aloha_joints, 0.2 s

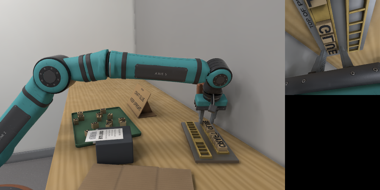R joints 26 38 58 21 84 -90, 953 -350 861, 17 32 -93, -88 47 0, 35. Base. Camera 376 -931 1191, 43 86 -27, 89 -45 -2
[0.458, 0.656, 1.011, 0.373, 1.467, -1.578, 0.32, 0.000, 0.000, 0.000]

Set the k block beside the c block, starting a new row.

[0.455, 0.635, 1.004, 0.363, 1.486, -1.547, 0.32, 0.000, 0.000, 0.000]
